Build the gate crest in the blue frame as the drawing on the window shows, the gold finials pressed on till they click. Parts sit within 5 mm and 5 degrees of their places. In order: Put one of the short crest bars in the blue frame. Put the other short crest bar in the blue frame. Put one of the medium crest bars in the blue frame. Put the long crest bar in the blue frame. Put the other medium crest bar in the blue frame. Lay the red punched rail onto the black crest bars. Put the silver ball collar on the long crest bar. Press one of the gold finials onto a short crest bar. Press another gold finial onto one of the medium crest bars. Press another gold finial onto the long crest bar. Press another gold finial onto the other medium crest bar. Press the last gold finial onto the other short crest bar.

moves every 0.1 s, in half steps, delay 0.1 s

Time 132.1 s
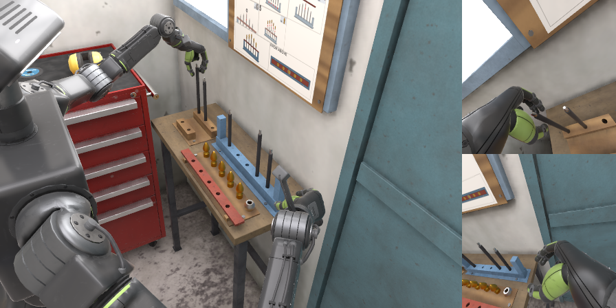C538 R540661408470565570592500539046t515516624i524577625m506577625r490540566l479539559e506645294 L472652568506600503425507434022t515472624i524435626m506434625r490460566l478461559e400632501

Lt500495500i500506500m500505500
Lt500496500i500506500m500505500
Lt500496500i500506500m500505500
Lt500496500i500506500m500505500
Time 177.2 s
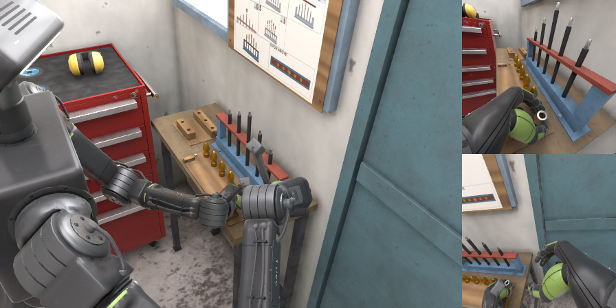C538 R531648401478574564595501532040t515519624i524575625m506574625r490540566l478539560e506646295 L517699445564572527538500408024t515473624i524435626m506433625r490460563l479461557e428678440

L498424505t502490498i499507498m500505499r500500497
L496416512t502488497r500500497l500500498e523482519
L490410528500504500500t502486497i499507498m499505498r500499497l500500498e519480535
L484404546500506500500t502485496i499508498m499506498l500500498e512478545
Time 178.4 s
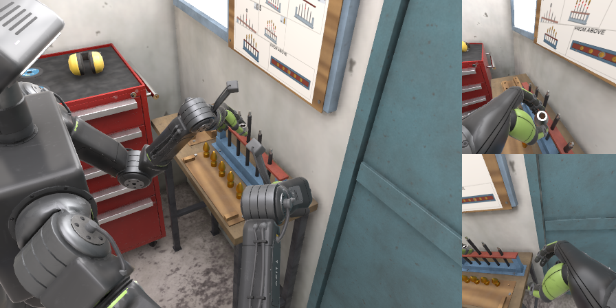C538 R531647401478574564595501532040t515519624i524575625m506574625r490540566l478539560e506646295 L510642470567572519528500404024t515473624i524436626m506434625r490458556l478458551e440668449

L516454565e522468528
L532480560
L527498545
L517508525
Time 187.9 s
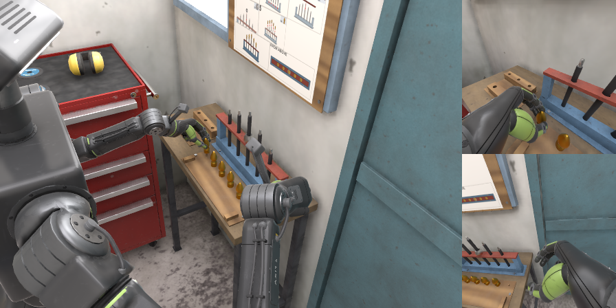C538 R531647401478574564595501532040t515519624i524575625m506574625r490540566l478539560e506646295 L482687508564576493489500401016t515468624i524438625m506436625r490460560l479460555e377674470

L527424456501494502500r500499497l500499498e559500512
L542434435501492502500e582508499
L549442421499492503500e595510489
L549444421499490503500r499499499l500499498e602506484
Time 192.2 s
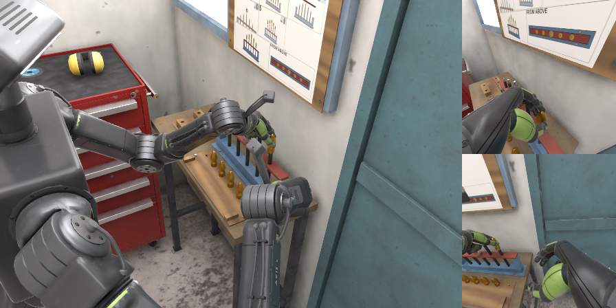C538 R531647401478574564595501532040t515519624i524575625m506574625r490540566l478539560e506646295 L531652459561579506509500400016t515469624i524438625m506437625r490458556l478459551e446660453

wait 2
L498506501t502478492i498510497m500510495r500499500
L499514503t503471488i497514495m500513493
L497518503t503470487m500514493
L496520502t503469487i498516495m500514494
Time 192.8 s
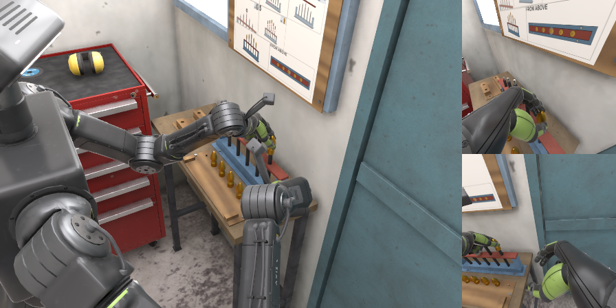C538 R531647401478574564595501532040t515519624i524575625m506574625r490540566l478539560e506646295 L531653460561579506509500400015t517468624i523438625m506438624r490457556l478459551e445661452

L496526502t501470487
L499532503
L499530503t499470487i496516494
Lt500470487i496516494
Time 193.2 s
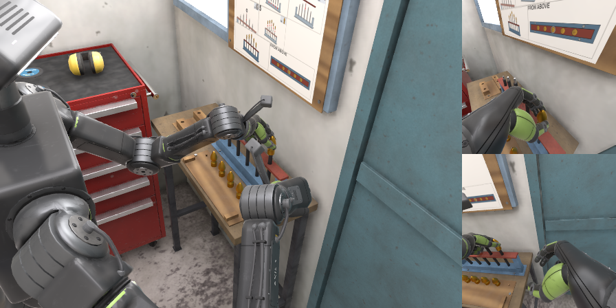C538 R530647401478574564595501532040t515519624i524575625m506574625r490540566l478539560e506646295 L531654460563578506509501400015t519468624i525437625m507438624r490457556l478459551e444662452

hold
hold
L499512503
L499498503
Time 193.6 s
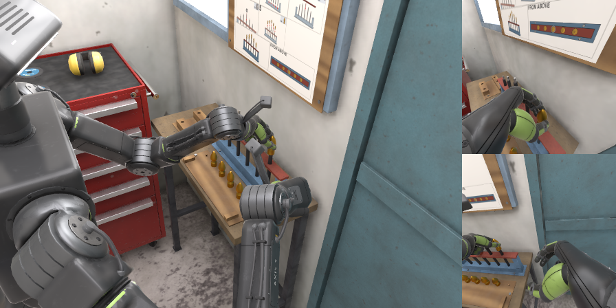C538 R531647401478574564595501532040t515519624i524575625m506574625r490540566l478539560e506646295 L531654460562578506509501400015t520468624i524437625m507438624r490457556l478459551e444662452

L501486502
L499476503
L496476502
hold
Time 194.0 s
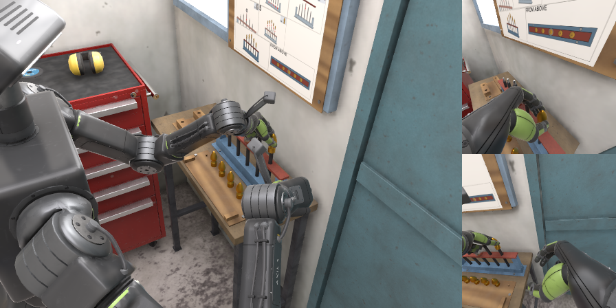C538 R531647401478574564595501532040t515519624i524575625m506574625r490540566l478539560e506646295 L531651460560579506509500400015t519468624i524437625m507438624r490457556l478459551e446660452

L496494500
hold
hold
L497504499
L495510498e495504504
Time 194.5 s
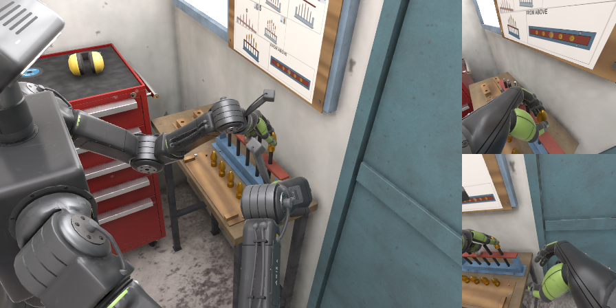C538 R531647401478574564595501532040t515519624i524575625m506574625r490540566l478539560e506646295 L531652460561579506509500400015t519468624i524437625m507438624r490457556l478459551e446660452

L495514498
L496512500
hold
hold
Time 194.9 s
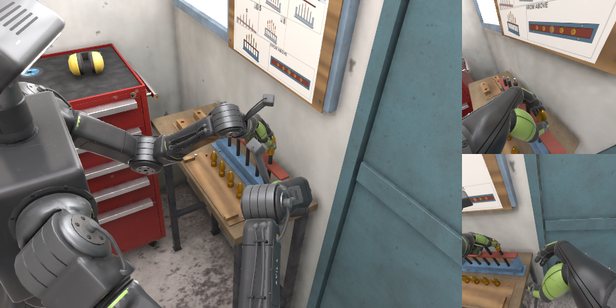C538 R531647401478574564595501532040t515519624i524575625m506574625r490540566l478539560e506646295 L531654459561579506510500400015t519468624i524437625m507438624r490457556l478459551e445662452

hold
Lt500477491i498513496m499510496
L496500500t500492498i499504499m500504499
Lt500501500i500499500m500499500
L496498500t500503500i500497500m500497500
Lt500505500i500495500m500495500
Lt497511500i500491499m500489500r500502503l500500503
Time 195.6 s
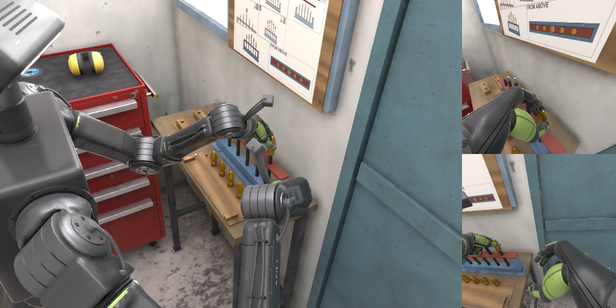C538 R531647401478574564595501532040t515519624i524575625m506574625r490540566l478539560e506646295 L530654459561579506509500400022t519471624i524433626m507435624r490457556l478459551e445662452

Lt497509500m500492501r500501503l500501503
Lt497505500i500496500m500496501r500502506l501502506
L494494500t498501500r500500504
L483480501i500501500r500500504l500500503
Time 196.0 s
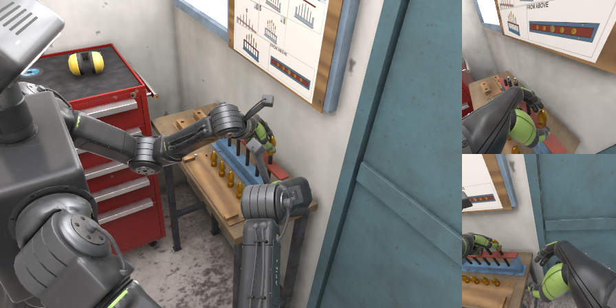C538 R531647401478574564595501532040t515519624i524575625m506574625r490540566l478539560e506646295 L530654459561579506509500400038t516479624i524426625m507427625r490459561l479460556e445662452

L468466500r500500502l500500502
L450468505499506498500r500500502l500500502
L436486513498512496500
L421510524500518496500r500501501e427538543
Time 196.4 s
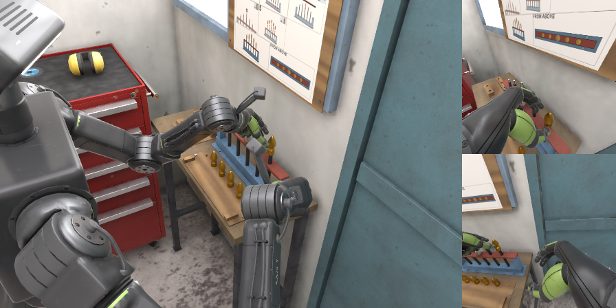C538 R531647401478574564595501532040t515519624i524575625m506574625r490540566l478539560e506646295 L521649460562578503505500400037t516479624i524427625m507427625r490459565l478461559e440664456

L412528534500522496500r500501501e400544550
L414538542498522496500
L421546546498516496500
L435552551499508498500
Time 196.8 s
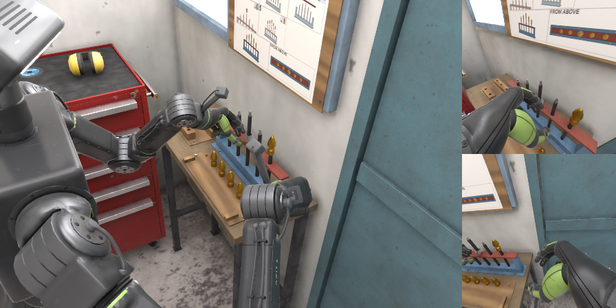C538 R531647401478574564595501532040t515519624i524575625m506574625r490540566l478539560e506646294 L505655468564576494491499400037t516479624i524427625m507427625r490460565l478461559e416673466

L442556559
L446560563e392506521
L448560563e396498520
L448560563
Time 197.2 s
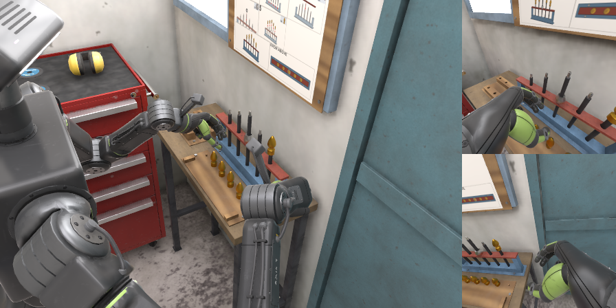C538 R531647401478574564595501532040t515519624i524575625m506574625r490540566l478539560e506646294 L493668481564576492489499401037t516479624i524427625m507427625r490460565l478461559e393675470

L450560562
L455558558
L464554550
L485546532
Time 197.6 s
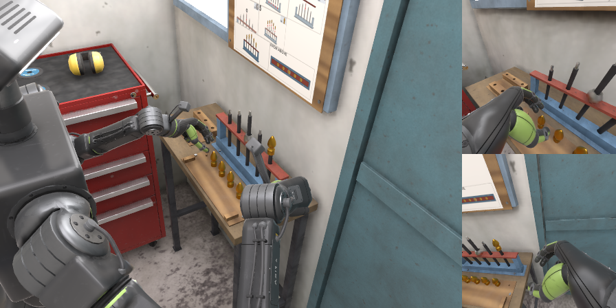C538 R531647401478574564595501532040t515519624i524575625m506574625r490540566l478539560e506646295 L483682494564576492489499401037t516479624i524427625m507427625r490460565l478461559e375673470

L505534513
L509520501
hold
hold
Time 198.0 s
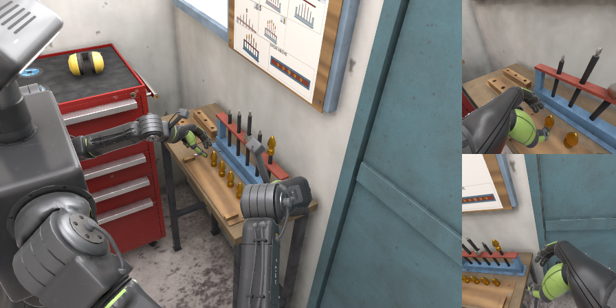C538 R531647401478574564595501532040t515519624i524575625m506574625r490540566l478539560e506646295 L483689497564576492489499401037t516479624i524427625m507427625r490460565l478461559e375674469

hold
hold
hold
hold
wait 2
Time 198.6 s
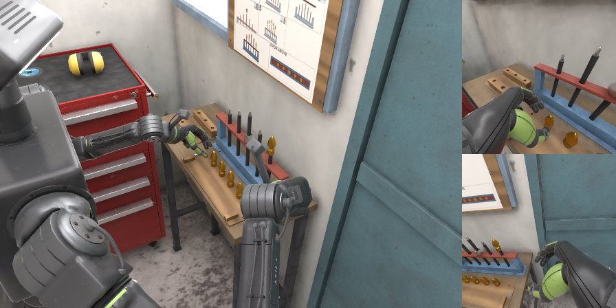C538 R531647401478574564595501532040t515519624i524575625m506574625r490540566l478539560e506646295 L483689497564576493489499401037t516479624i524427625m507427625r490460565l478461559e375674469

L499496498
hold
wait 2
L513510499500502500500t500497500m499502499
L523524499t500490498i499504499m499505498r500500499l500500499
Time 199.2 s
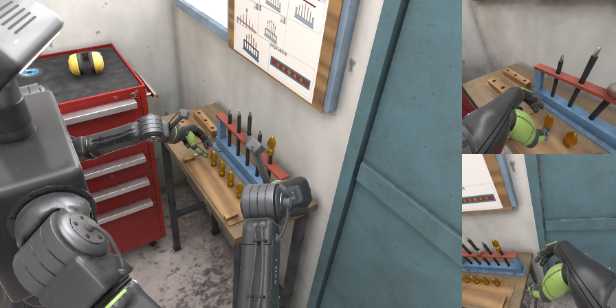C538 R531647401478574564595501532040t515519624i524575625m506574625r490540566l478539560e506646295 L484689497564576493489499401037t516479624i524427625m507427625r490460565l478461559e376675469

L525528498t500496500i500501500m500502500r500500501l501500500e522508495
L520524496t500491498i499505499m500505499r500500498l501500499e518506497
L512512497t499504501i500500501m500498501r500500501l500500501
hold
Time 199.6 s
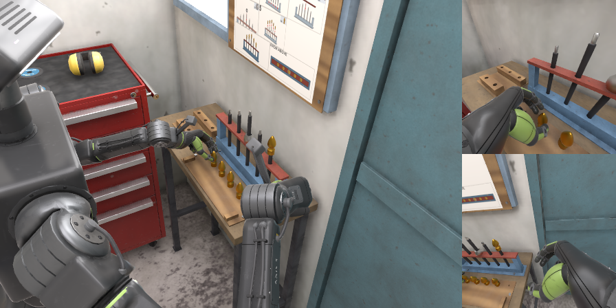C538 R531647401478574564595501532040t515519624i524575625m506574625r490540566l478539560e506646295 L489695496564576492488499401024t516471623i523431624m506432624r490460565l479461559e380676468

L497498499m500497501
hold
Lt500495500i500505500m500505500
hold
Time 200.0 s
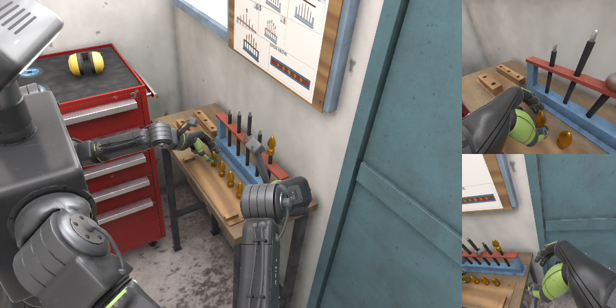C538 R531647401478574564595501532040t515519624i524575625m506574625r490540566l478539560e506646295 L489695496564576492489499401030t515476624i523431626m506430625r490460566l478461560e380676468

Lt500495500i500506500m500505500
Lt500496500i500506500m500505500
Lt500496500i500506500m500505500
Lt500501500i500506500m501500500
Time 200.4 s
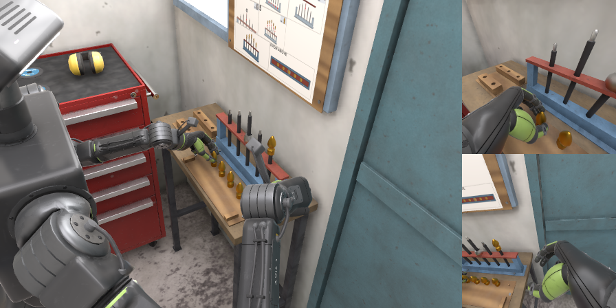C538 R531647401478574564595501532040t515519624i524575625m506574625r490540566l478539560e506646295 L489695496564576492489499401019t515471625i524438626m506436626r490460566l478461560e380676468

Lt500496499i500502499m500502499
Lt501488497i499504498m500505498r500500498l501500498
Lt502480494i499507497m499508497r500500497
Lt501485496i499506498m500506498l501500497
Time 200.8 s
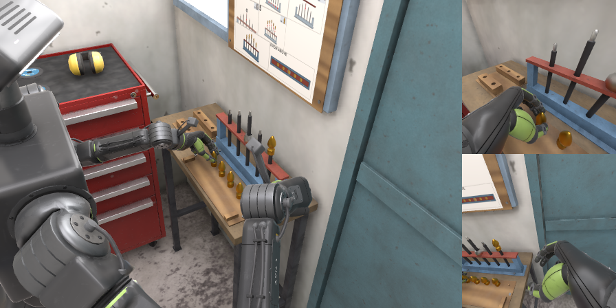C538 R531647401478574564595501532040t515519624i524575625m506574625r490540566l478539560e506646295 L489695496564576492489499401017t515469624i524439625m506437625r490460564l479461558e380676468

L497494499i499507498m500507497r500500497
L498472501r500500497l500500498
L500444500r500500497l500500498
L502426495
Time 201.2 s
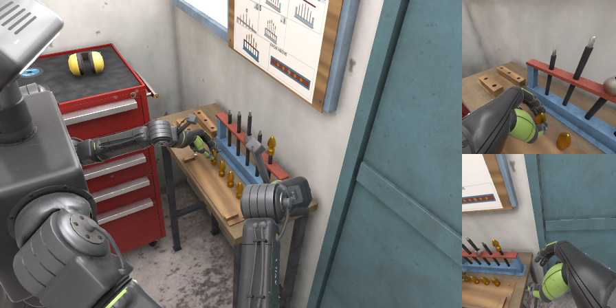C538 R531647401478574564595501532040t515519624i524575625m506574625r490540566l478539560e506646295 L489689496564576492489499401017t515470624i524440625m507437625r490460561l479460555e381675469

L504416490t502486496r500500497l500499498
L516412476501494502500e558490519
L527412461501490502500r500499497l500499498
L535414453501488502500t502484495i499507498m499508497l500499498
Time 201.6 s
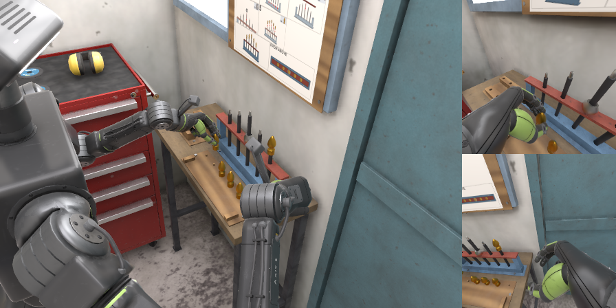C538 R531647401478574564595501532040t515519624i524575625m506574625r490540566l478539560e506646295 L493668490564577496494499400017t515470624i524440625m507437625r490459558l479459553e393673472

L536416450499488503500t502482494i498508497m499509497l500499498
L537416448499488503500t502480493i498509497m499510496r499499499
L534420451501490502500e608466494
L524440464501492502500t502483495i499508498m500508497r499499499
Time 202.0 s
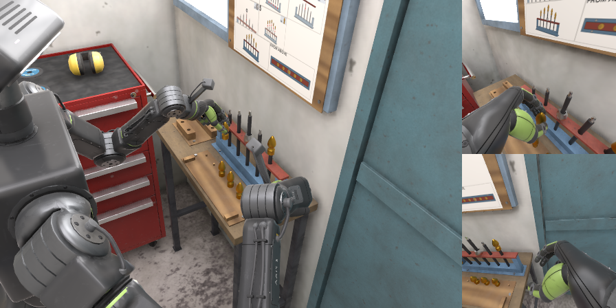C538 R531647401478574564595501532040t515519624i524575625m506574625r490540566l478539560e506646295 L501651479563578501502500400016t515469624i524440625m506437625r490458556l478458551e417669471

L513464479t502482494i499509497m500509496r500498499
L509474485500496500500t502484495i499508497m500509497
L513468484501498497500t501487496i499506498m500507497e551508446
L513470484500498500500e567532381
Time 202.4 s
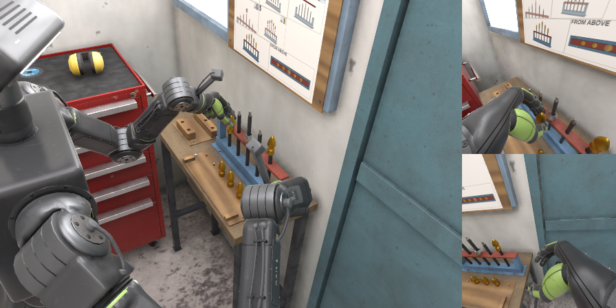C538 R531647401478574563595501532040t515519624i524575625m506574625r490540566l478539560e506646294 L504644476563578502504500400016t515470624i524440625m506437625r490457556l478458551e428667465

L507480486499496503500t502485496i498507498m500508497e557520396
L515478485501494502500t502482494i498508497m499509496e545492447
L537466485501494502500t502486496i499506498m499507497e555470471
L557464487501494502500i499506498e558456483
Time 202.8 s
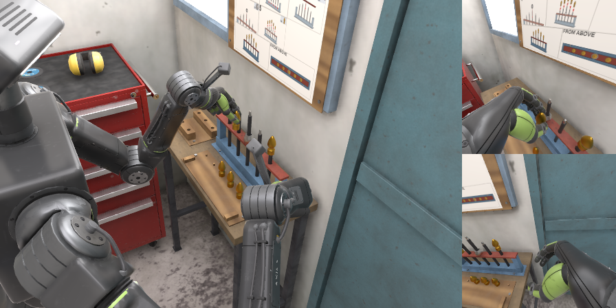C538 R531647401478574564595501532040t515519624i524575625m506574625r490540566l478539560e506646295 L509640472561579504507499400016t515470624i524440625m506437625r490457556l478458551e440667450

L569478495m500507498e542456506
L564492502t501484495i498507498m500508497e523464525
L542504506t502482494i498508497m500509497e509478522
L520508507t502480493i498509497m500510496e500492515
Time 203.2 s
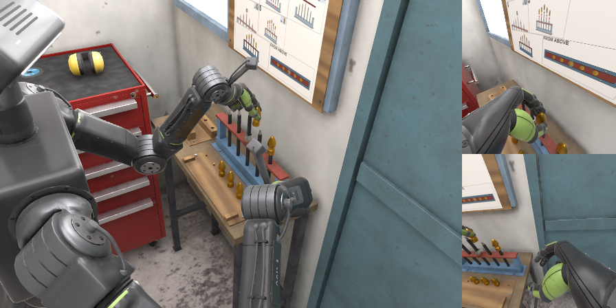C538 R531647401478574564595501532040t515519624i524575625m506574625r490540566l478539560e506646295 L523638472560580506509500400016t515470624i523440625m506437625r490457556l478458551e447659452

L505512502t502482494m500509496e493500514
L498512501t501486496i499506498m500507497e491504510
Le496502506
hold
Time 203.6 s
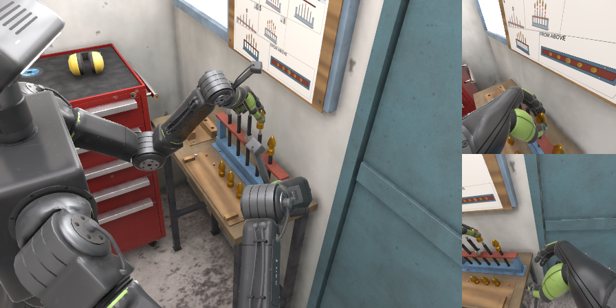C538 R531647401478574564595501532040t515519624i524575625m506574625r490540566l478539560e506646294 L524640472561579506509500400016t515470624i523440625m506437625r490457556l478458551e446659455

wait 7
L496498502
hold
L496498502
hold
hold
L498504501
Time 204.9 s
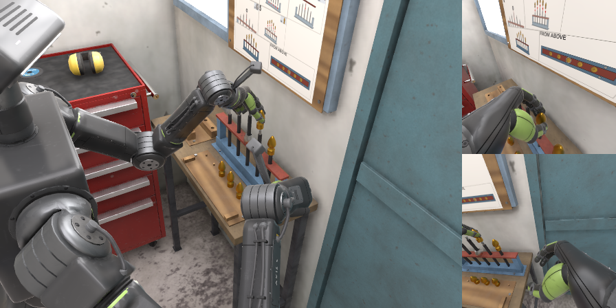C538 R531647401478574564595501532040t515519624i524575625m506574625r490540566l478539560e506646295 L524640472561579505509500400017t515470624i523440625m506437625r490457556l478458551e446659455

L499512503
L499516503
L496514502
hold
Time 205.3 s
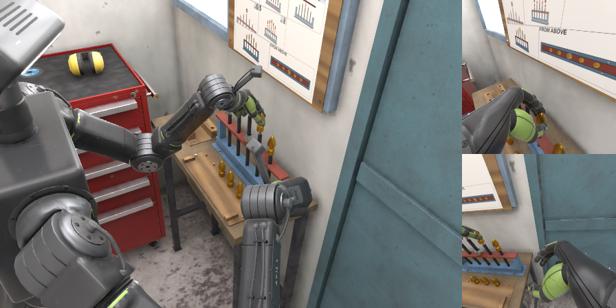C538 R531647401478574564595501532040t515519624i524575625m506574625r490540566l478539560e506646295 L524644473561579505509500400017t515470624i523440625m506437625r490457556l478458551e444661454

L497500499
hold
hold
hold
L497506503t501480493i499509497m500510496
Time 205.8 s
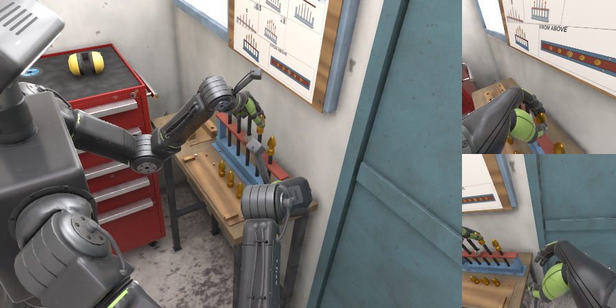C538 R531647401478574564595501532040t515519624i524575625m506574625r490540566l478539560e506646295 L524644472561579506509500400017t515470624i523440625m506437625r490457556l478458551e444661454

L495514504t502478492i499510496m499511495
L495516504t502477492
L496518502
L496524502t501475491i498512496m500513495
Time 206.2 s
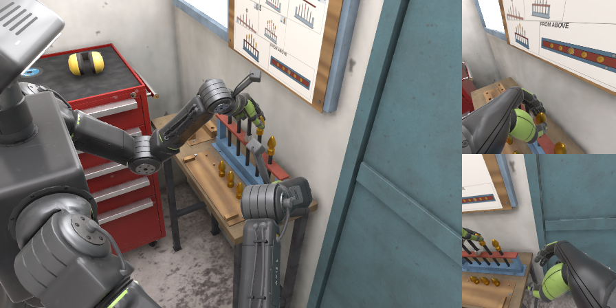C538 R531647401478574564595501532040t515519624i524575625m506574625r490540566l478539560e506646295 L524646473561579506509500400016t516469624i524440625m506437625r490457556l478458551e442663454

L498528501t501472489i497514495m500514494
L499528503t501469487i497516495m500515494
Lt502469487i497516494
hold
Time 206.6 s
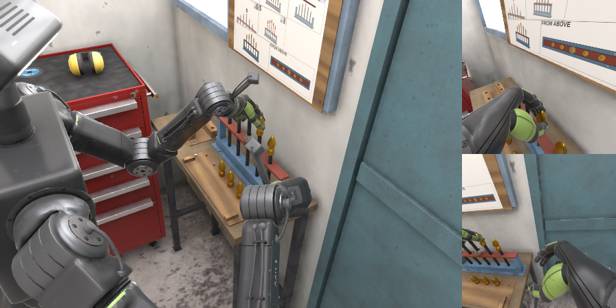C538 R531647401478574564595501532040t515519624i524575625m506574625r490540566l478539560e506646295 L524646473563578506509501400015t518468624i525439626m507438625r490457556l478458551e441664454

hold
L501510502
L501498502
L501486502
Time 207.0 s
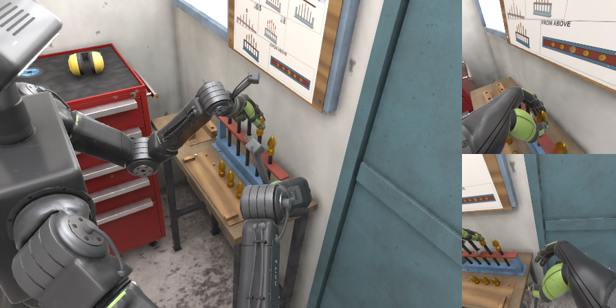C538 R531647401478574564595501532040t515519624i524575625m506574625r490540566l478539560e506646295 L524646473561579506509500400015t519468624i525439625m508438625r490457556l478458551e442663454

L498476501
L496476500t501473489i496514495m498514494
Lt502470487i496516494m498515493
L496492500
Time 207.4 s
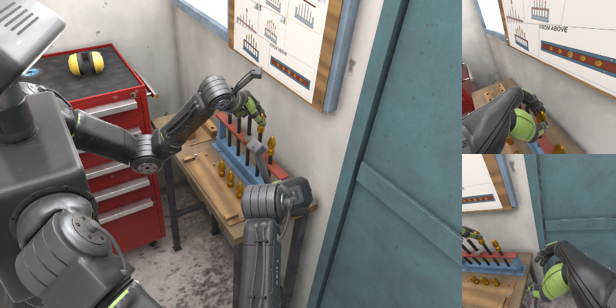C538 R531647401478574564595501532040t515519624i524575625m506574625r490540566l478539560e506646295 L524643473561579505509500400015t518468624i524439625m506438625r490457556l478458551e444661454

hold
hold
Lt502472489i497514495m500513494
Lt502470487i497516494m499515493
hold
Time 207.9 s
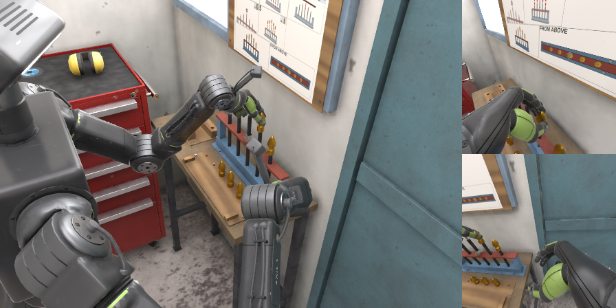C538 R531647401478574564595501532040t515519624i524575625m506574625r490540566l478539560e506646295 L524643473561579505509500400015t518468624i524439626m506438625r490457556l478458551e444661454

L496498500
L496504500
L496510500
L496512502e491506504
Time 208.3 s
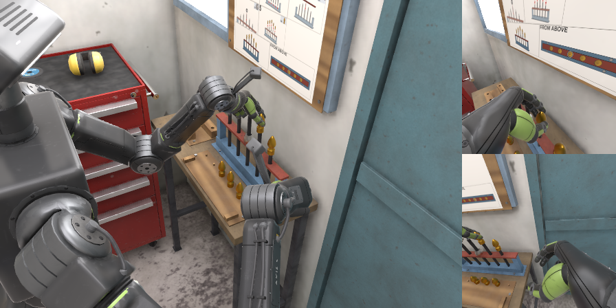C538 R531647401478574564595501532040t515519624i524575625m506574625r490540566l478539560e506646295 L524644473561579505509500400015t517468624i524440625m505438625r490457556l478458551e444662454

L496512502e491504504
Le494504502
L496502500
hold
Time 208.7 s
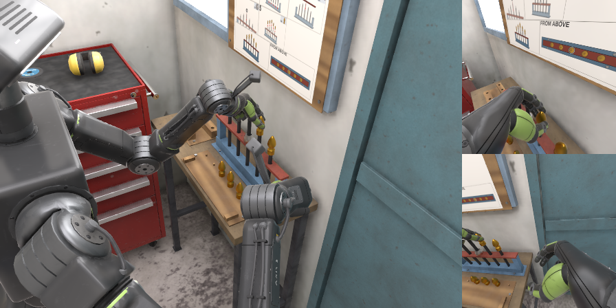C538 R531647401478574564595501532040t515519624i524575625m506574625r490540566l478539560e506646294 L524646473561579506509500400015t517468624i524440625m505438625r490457556l478458551e442663454

hold
Lt502477491i497512496m501511495
Lt500492498i499504499m500504499
L496500502t500501500i500499500m500499500
L496498500t500503500i500497500m499497500
Lt500504500i500495500m499495500
Lt499510500i500488499m500489500r500502504l501502502
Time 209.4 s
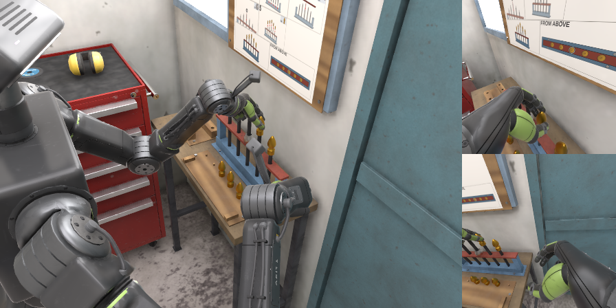C538 R531647401478574564595501532040t515519624i524575625m506574625r490540566l478539560e506646295 L523646473561579505509500400022t517472624i524436626m504435625r490457556l478458551e442663454

Lt498508500i500490499m501492500l501503503
Li500494500m502496500r500502507l500502505
Lt499501500i500499500r500500504
Lt499500500r500500504l500500503
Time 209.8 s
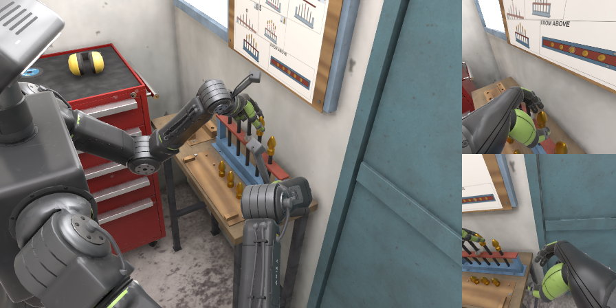C538 R531647401478574564595501532040t515519624i524575625m506574625r490540566l478539560e506646295 L523646473561579506509500400038t516480624i524426625m506427625r490459562l478461556e442663454

hold
Lr500500502l501500502
L492492501r500500502
L478476500l500500502
L462468498499502498500r500501501l500500501
